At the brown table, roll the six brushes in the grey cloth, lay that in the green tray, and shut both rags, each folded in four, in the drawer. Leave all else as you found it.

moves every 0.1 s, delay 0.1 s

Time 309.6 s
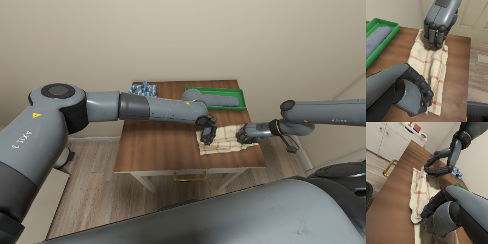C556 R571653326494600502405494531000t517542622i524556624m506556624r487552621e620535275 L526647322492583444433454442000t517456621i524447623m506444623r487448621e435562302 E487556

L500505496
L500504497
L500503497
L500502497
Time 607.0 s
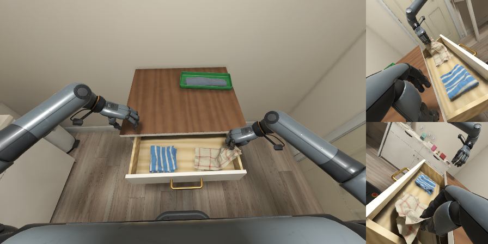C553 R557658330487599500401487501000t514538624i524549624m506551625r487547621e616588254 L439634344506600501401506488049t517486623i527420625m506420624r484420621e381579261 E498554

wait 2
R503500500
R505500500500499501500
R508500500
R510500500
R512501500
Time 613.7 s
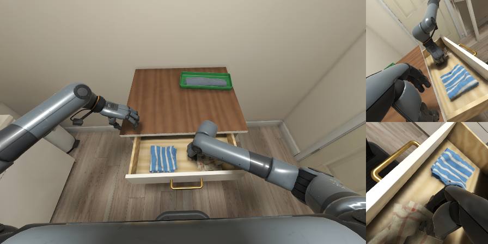C553 R522680327543590502410543497010t517534623i525561624m506560624r486560621e588606275 L439634344506600501401506488049t517486623i527420625m506420624r484420621e381579261 E498554

R497499500499500511500t500497500i500502500m500503500r500503500
R496499499500500511500t500492500i501508500m500508500r499508500
R496499500500500511500t500498500i500503500m500502500r500502500
R497499500499500511500t500493500i501506500m500506500r499506500
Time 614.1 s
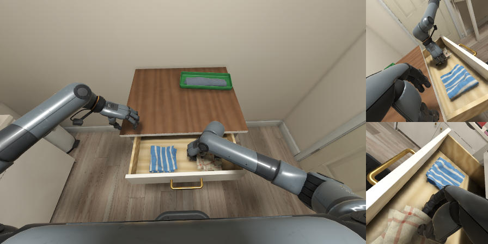C553 R519680326526596501404526496023t517527624i525567624m506567625r486567621e592606271 L439634344506600501401506488049t517486623i527420625m506420624r484420621e381579261 E498554

R496499500499500510500t500497500i500502500m500502500r500502500
R496498500500500508500t500492500i501507500m500507500r499507500
R497498500500500506500t500490500i501509500m500510500r499510500
R498499500500500504500t500492500r499508500
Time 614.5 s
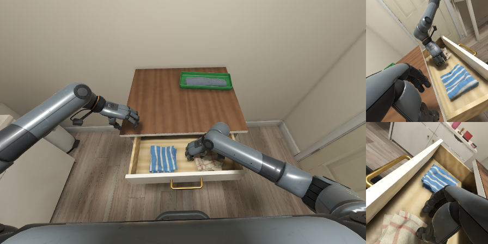C553 R517679326513599501401513496035t517521624i526573624m506572625r485573621e593606268 L439634344506600501401506488049t517486623i527420625m506420624r484420621e381579261 E498554

hold
hold
hold
R501495499
R501490499500500501500
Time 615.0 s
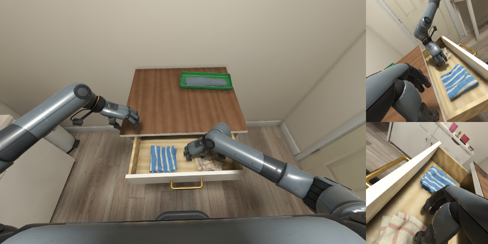C553 R517679327510599501401510496047t517515623i526578624m506579625r485579621e594606268 L439634344506600501401506488049t517486623i527420625m506420624r484420621e381579261 E498554

R500485499
R500481498500501501500
R501481499500501502500
R501484499
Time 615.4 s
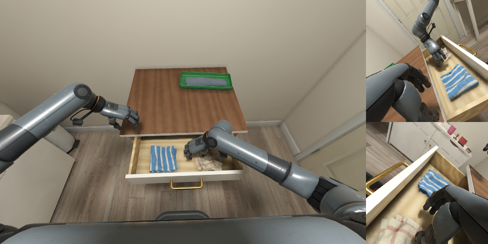C553 R517673326509600501400509497047t517515623i526578624m506579625r485579621e596604267 L439634344506600501401506488049t517486623i527420625m506420624r484420621e381579261 E498554

R500489499
R500493499
hold
hold
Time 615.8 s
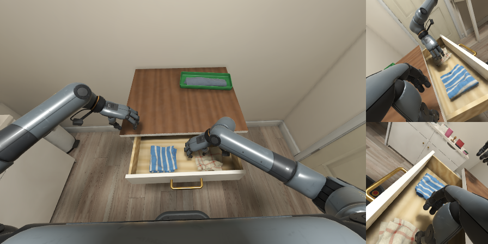C553 R517668326508600501400508497047t517515623i526578624m506579625r485579621e598603267 L439634344506600501401506488049t517486623i527420625m506420624r484420621e381579261 E498554

hold
R500493500500503501500t500502500r500496500
R499484500500506502500t500507499i500497500m500498499
R499475500500510504500t500503500i500498500m500498500r500498500
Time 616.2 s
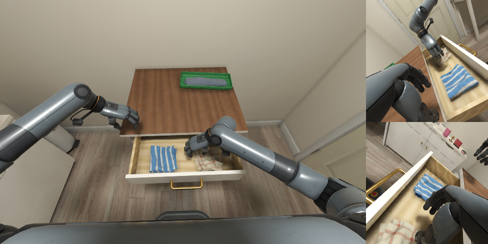C553 R517666326507600500400507500046t517516623i526578624m506579625r485577621e599603266 L439634344506600501401506488049t517486623i527420625m506420624r484420621e381579261 E498554

R498468500500513504500t500502500i500499500m500499500r500497500
R498469499500515504500t500507499i500496500m500498500
R498473500500516504500t500502500m500496500
R497482500500517502500t500503500i500498500m500498500
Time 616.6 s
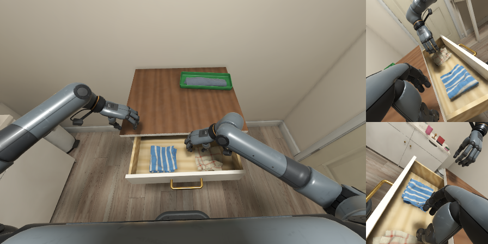C553 R516653325500600499402501520037t517522623i526575624m506577624r485573621e602602262 L439634344506600501401506488049t517486623i527420625m506420624r484420621e381579261 E498554

R497490500501517501500t501510498i500494499m500496499
R496494500501517500500t500499500i500500501m500500501
R496495500500517500500t500495501i500501501m500499501
R497495500500517500500
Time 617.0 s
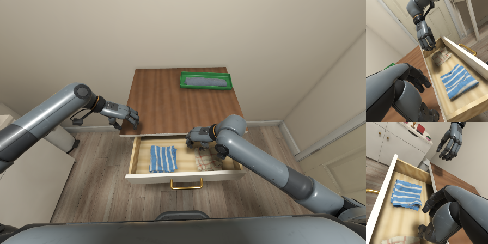C553 R514648326499600500411499545031t517526622i526572625m506574625r485573621e601605255 L439634344506600501401506488049t517486623i527420625m506420624r484420621e381579261 E498554

R497495501501517501500
R496495500501517501500
R496496500500516500500
R497496500500516500500
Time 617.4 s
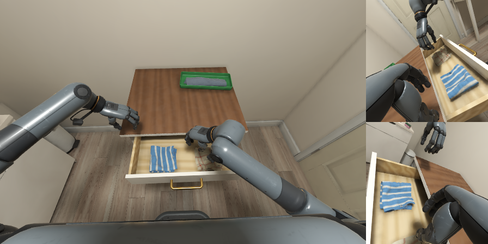C553 R512646326498600501425498567036t517521624i526573625m506573625r485573621e596610249 L439634344506600501401506488049t517486623i527420625m506420624r484420621e381579261 E498554

R497495500501517500500
R496495500501517500500
R496496500501516500500
R496498497502516500500
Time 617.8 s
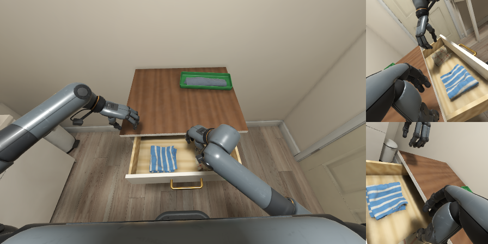C553 R511644326498600502445497583036t517521624i526573625m506573625r485573621e589615244 L439634344506600501401506488049t517486623i527420625m506420624r484420621e381579261 E498554

R496499494504516501500
R495500491507515502500
R495501489509514502500
R496502487510513502500
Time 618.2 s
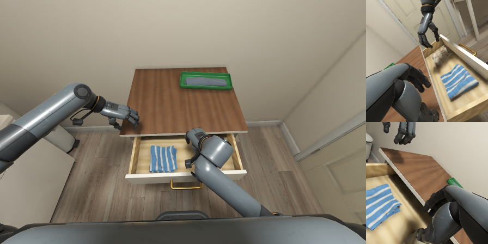C553 R509643324497600509463491593036t517521624i526573625m506573625r485573621e581618235 L439634344506600501401506488049t517486623i527420625m506420624r484420621e381579261 E498554

R496502487510513502500
R495502487510514502500
R495503487510513501500
R495504482511511501500
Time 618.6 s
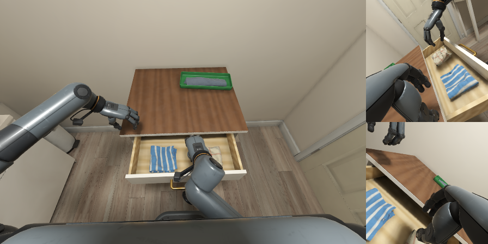C553 R507644318497597526486474596036t517521624i526573625m506573625r485573621e575618221 L439634344506600501401506488049t517486623i527420625m506420624r484420621e381579261 E498554

R496506477512509502500
R497510469515506501500e512486473
R497513462517502500500e523484480
R496515458517499500500e526485488
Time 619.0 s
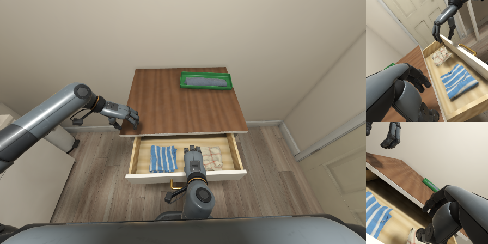C553 R505646308499589545498455589036t517521624i526573625m506573625r485573621e575614209 L439634344506600501401506488049t517486623i527420625m506420624r484420621e381579261 E498554

R496516458517499501500e523489496
R497520461517500501500
R498525465515500500500
R500531470513500500500
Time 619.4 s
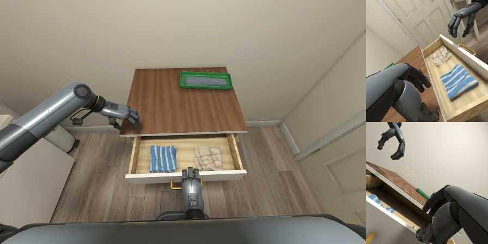C553 R503654290498576565498435576036t517521624i526573625m506573625r485573621e583609206 L439634344506600501401506488049t517486623i527420625m506420624r484420621e381579261 E498554

R501536475512500500500
R500533485508500500500
R500528494504500500500
R500520499
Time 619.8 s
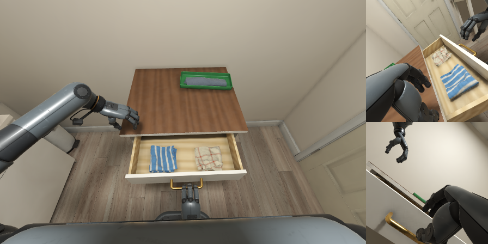C553 R503667281497565576499424565036t517520624i526573625m506573625r485573621e581612210 L439634344506600501401506488049t517486623i527420625m506420624r484420621e381579261 E498554

R500513500
R500506501
hold
hold
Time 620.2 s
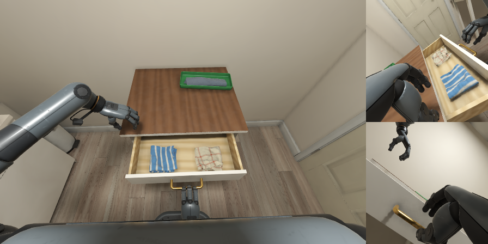C553 R503672281497564577499423564036t517520624i526573625m506573625r485573621e578614212 L439634344506600501401506488049t517486623i527420625m506420624r484420621e381579261 E498554

hold
R500502503
R500505507
R500510511
R500513514500499500500
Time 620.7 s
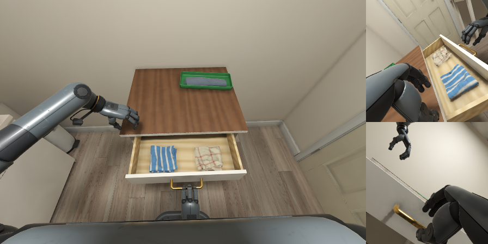C553 R503673282497564576499424564036t517520624i526573625m506573625r485573621e578614213 L439634344506600501401506488049t517486623i527420625m506420624r484420621e381579261 E498554

R500512514
R500510511t500503500i500496500m500496500r500497500
R500507508t500504499i500497499m500498499r500496500
R500504505t501514497i499492498m500496498
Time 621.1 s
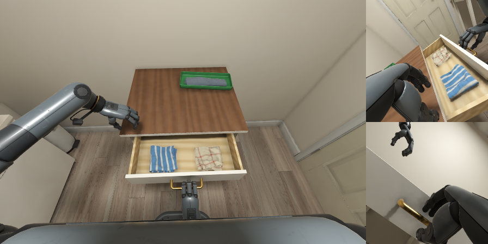C553 R503679288497564577498423564034t517521624i526572625m506572625r485572621e575617218 L439634344506600501401506488049t517486623i527420625m506420624r484420621e381579261 E498554

R500502503500500499500t500501500i500498500m500499500
R500500501t500507499i500495499m500497500
Rt499495502i500502501m500500501
Rt500503500i500498500m500499500r500495500
